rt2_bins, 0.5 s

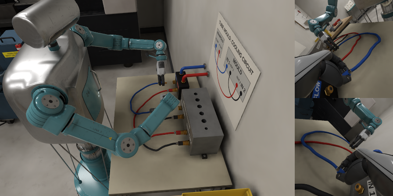R 475 34 59, 3 9 -100, 0 100 9, 12, tips 17 31 124, 22 58 125, 5 59 125. L 475 247 61, 3 -9 -100, 0 100 -9, 13, tips 16 -32 124, 22 -58 125, 4 -60 125. Base. Camera 395 -700 921, -1 69 -72, 100 -5 -6

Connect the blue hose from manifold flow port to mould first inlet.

0 149 130 129 128 128 128 254 127 129 127 128 128 128 128 128 128 148 130 128 128 128 128 255 128 128 128 128 128 128 128 128 128 128 128 128
